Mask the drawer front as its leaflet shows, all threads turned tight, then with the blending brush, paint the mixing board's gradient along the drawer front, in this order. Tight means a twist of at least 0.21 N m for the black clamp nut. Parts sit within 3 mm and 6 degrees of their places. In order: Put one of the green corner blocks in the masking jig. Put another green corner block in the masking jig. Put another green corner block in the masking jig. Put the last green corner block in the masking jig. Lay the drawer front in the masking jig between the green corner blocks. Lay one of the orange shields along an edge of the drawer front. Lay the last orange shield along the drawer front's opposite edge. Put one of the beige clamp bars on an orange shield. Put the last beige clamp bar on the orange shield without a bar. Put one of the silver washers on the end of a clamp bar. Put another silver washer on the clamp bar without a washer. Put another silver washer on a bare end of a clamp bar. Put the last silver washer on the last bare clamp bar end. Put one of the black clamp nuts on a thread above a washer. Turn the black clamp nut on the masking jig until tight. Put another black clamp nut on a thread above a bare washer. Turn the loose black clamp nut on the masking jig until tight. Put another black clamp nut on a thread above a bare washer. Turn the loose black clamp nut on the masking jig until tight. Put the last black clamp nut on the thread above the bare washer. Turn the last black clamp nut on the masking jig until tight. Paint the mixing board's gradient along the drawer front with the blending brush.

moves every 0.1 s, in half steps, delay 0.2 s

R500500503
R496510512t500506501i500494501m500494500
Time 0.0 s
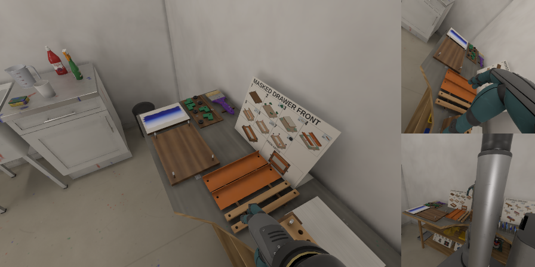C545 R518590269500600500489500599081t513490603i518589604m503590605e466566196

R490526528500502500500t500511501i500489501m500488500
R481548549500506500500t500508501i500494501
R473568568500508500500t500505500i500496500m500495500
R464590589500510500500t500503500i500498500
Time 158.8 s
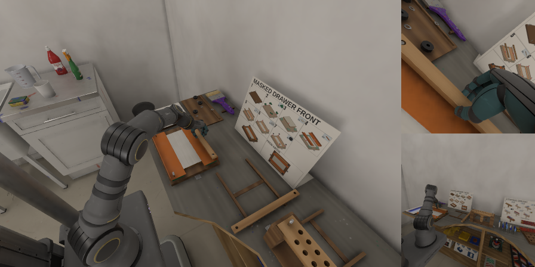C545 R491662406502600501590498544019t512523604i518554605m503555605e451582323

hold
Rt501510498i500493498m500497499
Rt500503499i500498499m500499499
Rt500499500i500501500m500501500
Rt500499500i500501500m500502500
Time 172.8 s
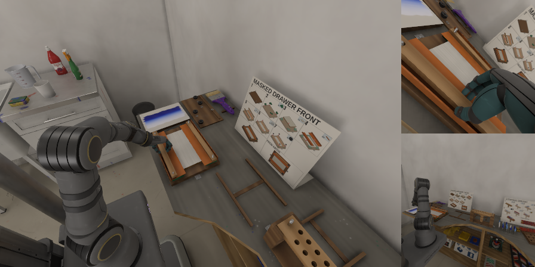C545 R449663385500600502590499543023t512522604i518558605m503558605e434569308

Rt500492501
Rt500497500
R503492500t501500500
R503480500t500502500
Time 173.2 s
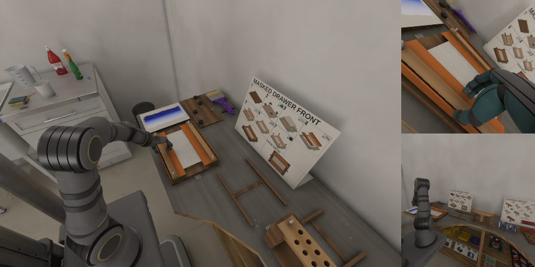C545 R449663385500600502590499543034t512515604i518562605m503562605e434569308

R503466500
R501454498t500501500
R501450498
R501454498
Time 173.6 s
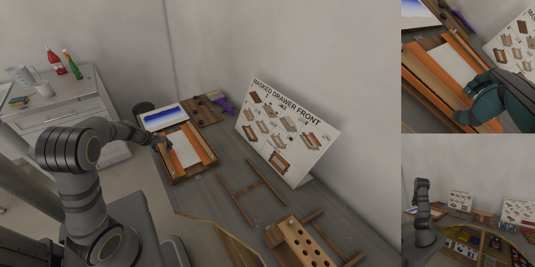C545 R449661385500600502590499543034t513516604i518562605m503562605e433568307

R501466498499500502500
R501480498
hold
hold
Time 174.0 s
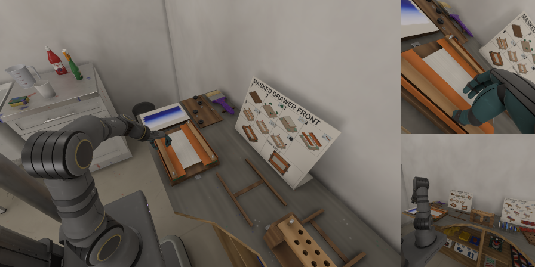C545 R449655385500600502590499543034t513516604i518562605m503562605e431567303

hold
hold
Rt500499500i500502500
Rt500494501i499508501m500492496
Rt500484501i497517501m501481483
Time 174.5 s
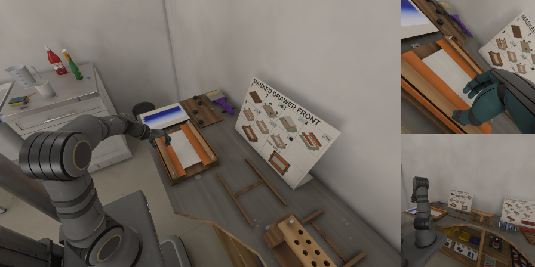C545 R449654385500600501590500543034t513516604i518562605m503562605e431567303

Rt500478500i495520500m502476467
Rt500479498i496518497m502483463
Rm501493475
Ri499506498
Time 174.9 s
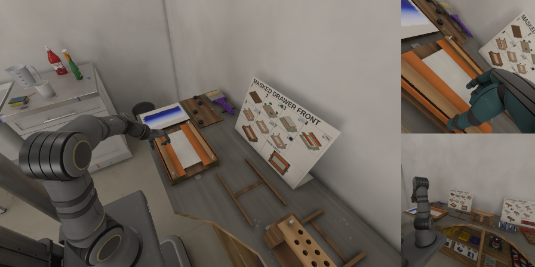C545 R449654385500600501590500543049t512499605i514581606m504540581e431567303

Rm500500496
hold
hold
R521498496t501505501i500490499
R545498493500498500500t501509500i500483491
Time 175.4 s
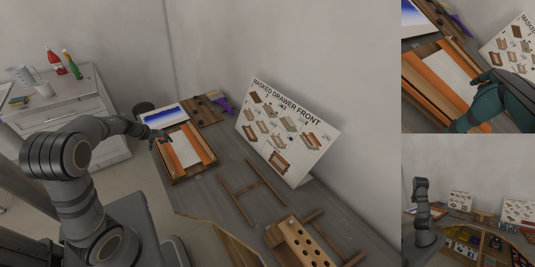C545 R449654385500600501590500543061t512490603i513589604m505537563e431567303

R577498488500496500500t500512495i500483488
R603500481500494500500t500513489i500488489
R632500471500492500500t500512487i501490494
R655500462498490499500t500511490i501490498
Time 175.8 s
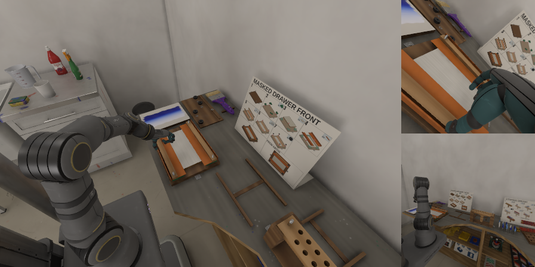C545 R455653384500600501590500544041t513501602i513571595m505537563e431566302

R668498446500490497500t500511495i501489500
R675498431501490498500t501510498i501495500
R670498415501490498500t501511500i500495500
R665496400501490498500i500496500
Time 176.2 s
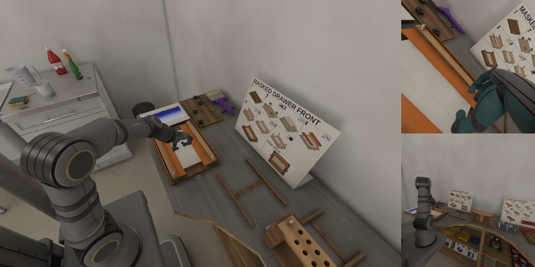C545 R477654379500600500587500548021t513514591i514559592m505537563e434566300

R655496383501490498500t499498500i500498499
R643496369500488497500t500498499i501494498m500500498
R628496359500488497500t500499500i500499500m500499500
R613496355500488497500t501503500
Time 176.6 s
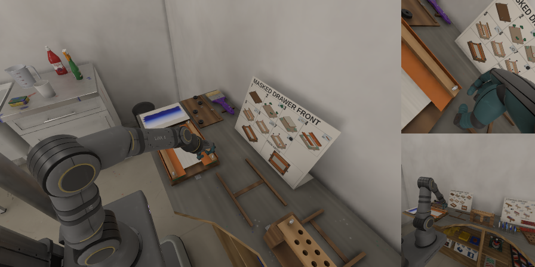C545 R502653365499600501585500553013t514521591i514555591m505537562e438566297

R593496364500490497500t501504500m500500501
R576498379500492497500t500501499i500499499e523502456
R557498402500492497500t500504498i501495498m500500498e519504461
R541498425t500500499i500499500m500501500
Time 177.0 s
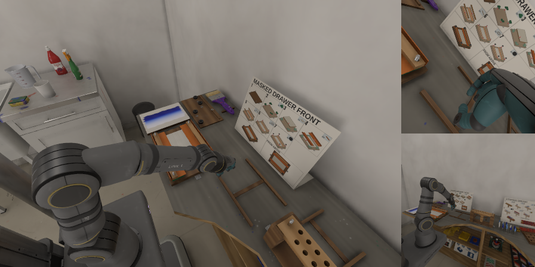C545 R518653344500600501582500558010t514523591i515554591m505536562e441566291

R525498453t500503500i500498500m500500499
R515498476t500500501i499503501m500500501
hold
hold
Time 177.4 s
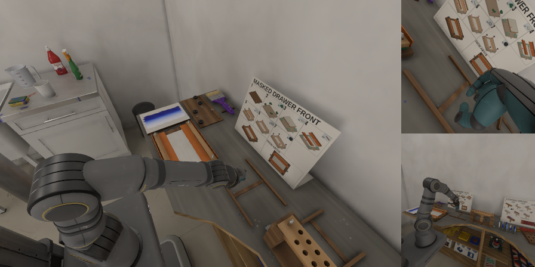C545 R525653333501600501580499560007t514525590i515552591m505537561e444567286

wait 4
R498502499
hold
hold
R500500500
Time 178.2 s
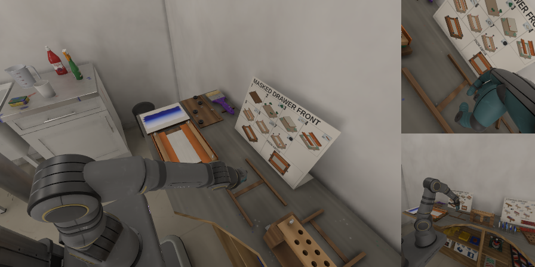C545 R525653332501600501580499560008t514524590i515554591m505536562e444567286

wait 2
B500501500
B500506500
B501514500
B501522500
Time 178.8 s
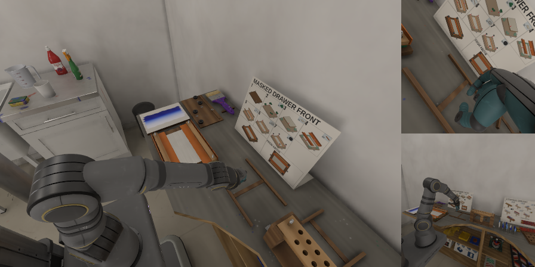C545 R525653332501600501580499560008t514524590i515554591m505536562e444567286

B502529500
B502536500
B502543500
B502549500
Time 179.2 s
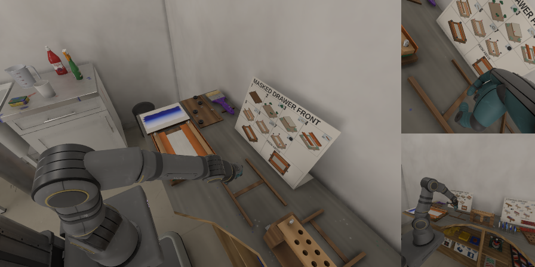C545 R522653340501600501580499560008t514524590i515554591m505536562e441567293

B503555500
B503560501
B503564501
B503568500
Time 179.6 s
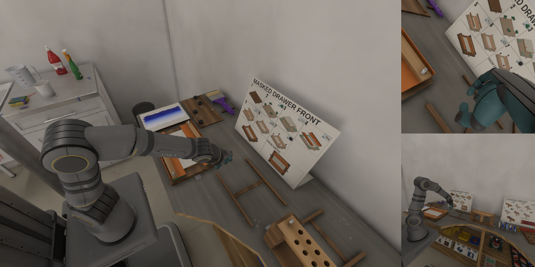C545 R514653357501600501580499560008t514524590i515554591m505536562e433567311

B504572500
B504575500
B504576500
B504577500
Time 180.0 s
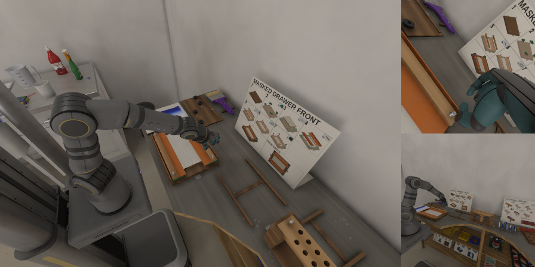C545 R503653383501600501580499560008t514524590i515554591m505536562e422567336

B504577501
B504577501
B504575500
B504573500
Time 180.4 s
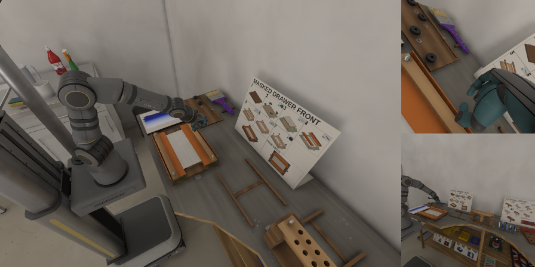C545 R491653412501600501580499560008t514524590i515554591m505536562e410567365

B503570500
B503567500
B503562500
B503557500
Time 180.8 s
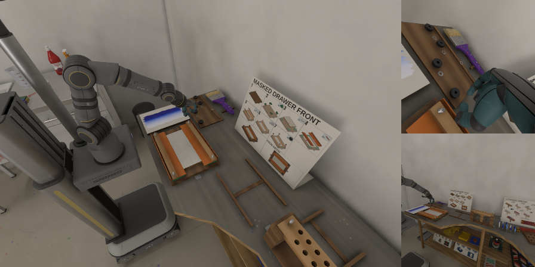C545 R479653440501600500580499560008t514524590i515554591m505536562e398567393

B503552500
B502546500
B502539501
B502532501
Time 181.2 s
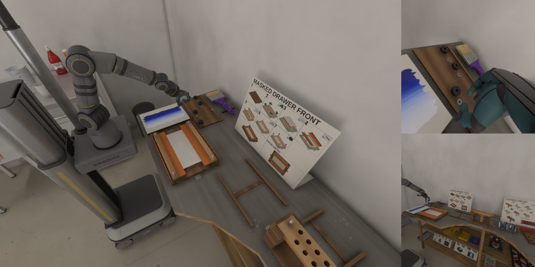C545 R470653462501600500580499560008t514524590i515554591m505536562e389567415

B502525500
B501518500
B500510500
hold
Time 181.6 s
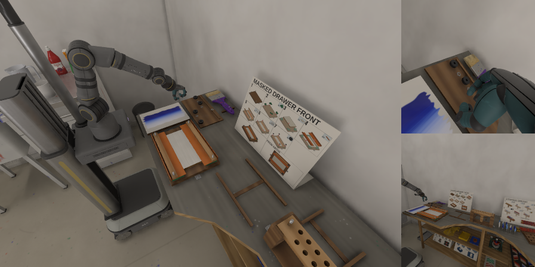C545 R464653475501600500580499560008t514524590i515554591m505536562e383567428

hold
hold
hold
R515502491
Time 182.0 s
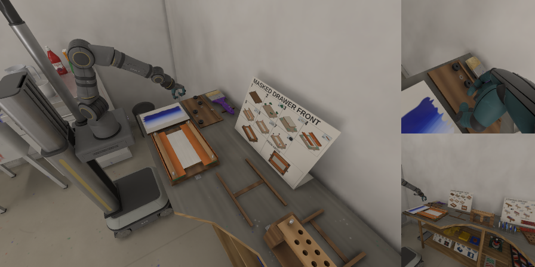C545 R463653477501600501580499560008t514524590i515554591m505536562e382567430

R529504480500498500500
R551508466500496500500
R565510455500494500500
R585512443500492500500
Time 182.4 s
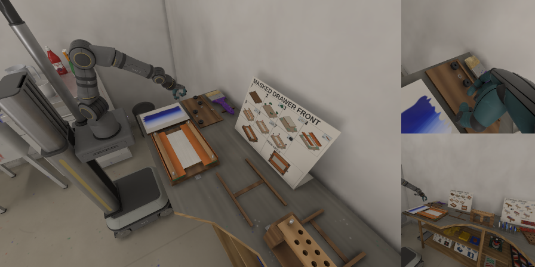C545 R465654475501600500579499561008t514524590i515554591m505536562e383567429

R597518435501492498500
R598534433501492498500
R588550440501492498500
R561564457
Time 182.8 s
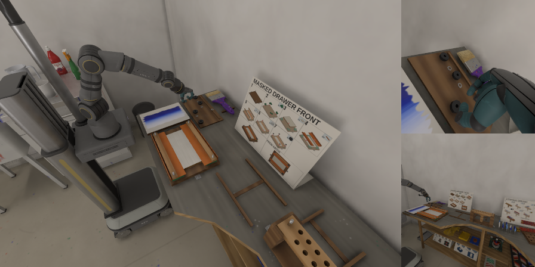C545 R478655467501600501577499564008t514524590i515554591m505536562e393571425

R536570475
R517566488
R507552495
R501534498
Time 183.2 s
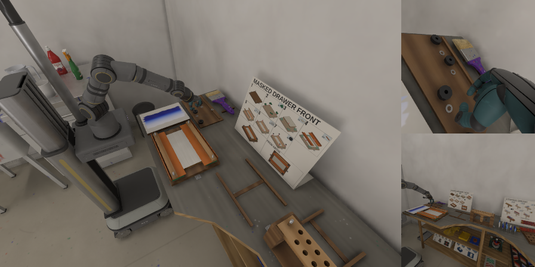C545 R487665461501600501575498566008t514524590i515554591m505536562e404579419

R500518500
hold
hold
hold
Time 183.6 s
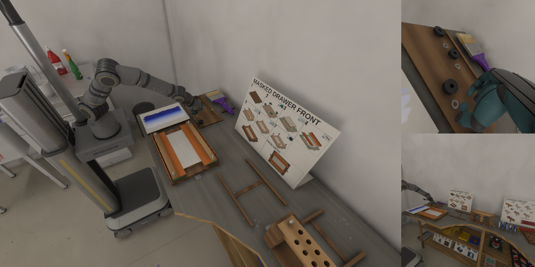C545 R487670461501600501575498566008t514524590i515554591m505536562e407582417

hold
R500516500
R500534500
R500544500
R500544500
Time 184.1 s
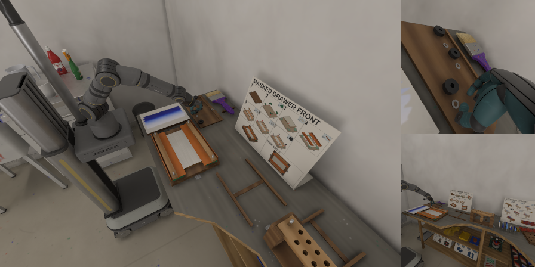C545 R487671461502600501575498566008t514524590i515554591m505536562e407582417

R500530500
hold
hold
hold
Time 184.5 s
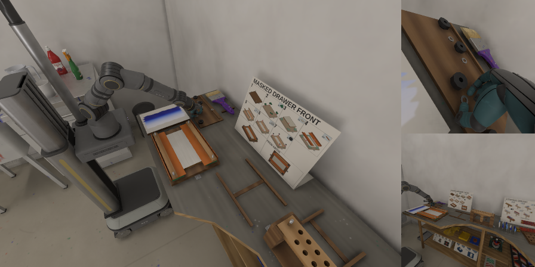C545 R487677461501600501575498566008t514524590i515554591m505536562e410585416

hold
Rt500505500i500496500
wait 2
R500500500i500496500
Rt500497500i500499500
